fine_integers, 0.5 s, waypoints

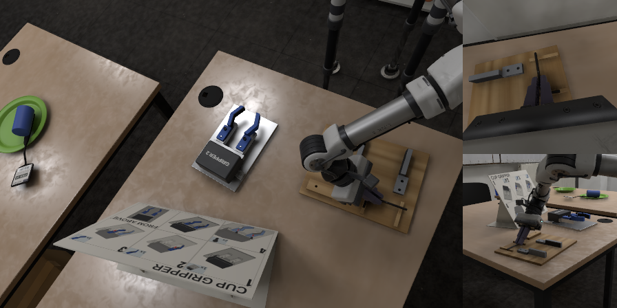R 791 20 29, 12 70 -70, 98 -18 0, 5. Camera 1023 -122 821, -32 -28 -90, -25 94 -21
79119,2007,2857,-19300,-16138,-8027,500

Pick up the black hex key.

79031,1623,6134,-19312,-16130,-8033,18
